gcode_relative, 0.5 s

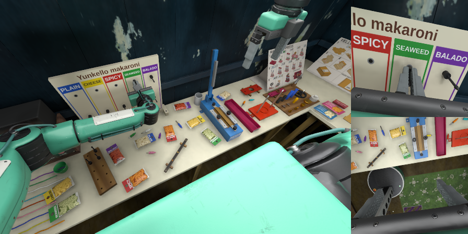R 394 -443 520, 0 0 -100, 1 -100 0, 110. L 725 -97 304, 100 0 0, 0 -100 1, 5. Base. Camera 136 -24 746, 57 -28 -78, -43 -90 1

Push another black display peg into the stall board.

T1 G91 G1 X-0.3 Y-0.1 Z0.1
T2 G91 G1 X13.6 Y0.0 Z0.4 A0.0 B0.0 C0.0 S0.4
